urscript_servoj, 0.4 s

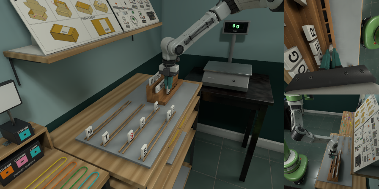R joints 76 89 -127 110 74 -56 -44, 720 -263 84, 1 0 -100, -99 12 -1, 9. Torso joints 550. Base. Camera 511 656 520, 33 -83 -46, -94 -35 -4
servoj([1.3322, 1.5461, -2.2130, 1.9163, 1.2935, -0.9755, -0.7730])
rq_move(231)
set_torso([0.550])
set_base([0.000, 0.000, 0.0000])

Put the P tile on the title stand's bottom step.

servoj([1.3316, 1.5388, -2.2181, 1.9130, 1.2850, -0.9732, -0.7703])
rq_move(255)
set_base([0.000, 0.000, 0.0001])
